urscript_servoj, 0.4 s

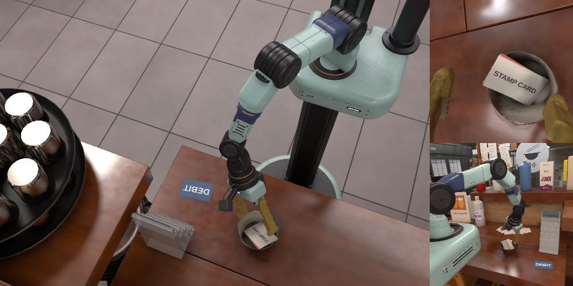R joints 25 66 86 62 35 -55, 441 -47 109, 34 41 -85, -31 -80 -51, 94. Torso joints 913. Camera 824 38 1167, -45 -21 -87, -38 92 -3
servoj([0.4288, 1.1592, 1.4940, 1.0881, 0.6196, -0.9581])
rq_move(15)
set_torso([0.913])

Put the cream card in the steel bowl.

servoj([0.5415, 0.8799, 1.8324, 1.0868, 0.6377, -1.0826])
rq_move(0)
